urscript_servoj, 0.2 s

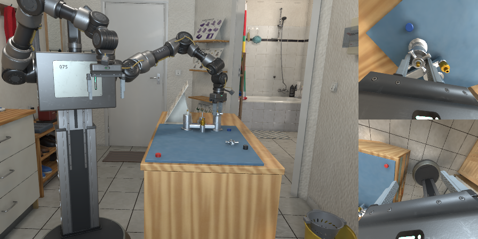R joints 141 -12 -121 92 -44 48 -161, 452 61 1144, 0 0 -100, 0 -100 0, 110. L joints 19 120 -68 88 -45 30 -84, 151 780 977, 0 0 -100, 31 -95 0, 41. Torso joints 735. Base. Camera 1547 -173 1292, -87 44 -21, 44 90 3
servoj([2.4548, -0.2020, -2.1181, 1.5973, -0.7628, 0.8410, -2.8017]) # right
rq_move(0) # right
servoj([0.3391, 2.0987, -1.1942, 1.5348, -0.7830, 0.5249, -1.4747]) # left
rq_move(161) # left
set_torso([0.735])
set_base([0.000, 0.000, 0.0000])

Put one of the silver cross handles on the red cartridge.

servoj([2.4552, -0.2011, -2.1179, 1.5981, -0.7627, 0.8409, -2.8017]) # right
servoj([0.3421, 2.0990, -1.1967, 1.5381, -0.7811, 0.5217, -1.4732]) # left
rq_move(151) # left
set_base([0.000, 0.000, 0.0002])
